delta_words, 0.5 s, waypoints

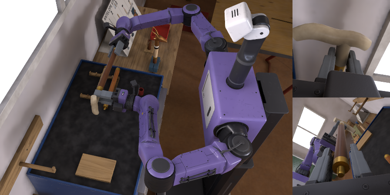R -89 1008 1003, -21 -1 -98, -65 75 13, 35. L -140 1005 760, -98 2 21, -2 -100 0, 25. Base. Camera 1237, 5 80 60, 100 -6 0

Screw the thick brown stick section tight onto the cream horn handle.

R right 0 tipaway 14 cw 1 tipleft 69 close 21 L near 1 tipaway 0 close 10 B500500500
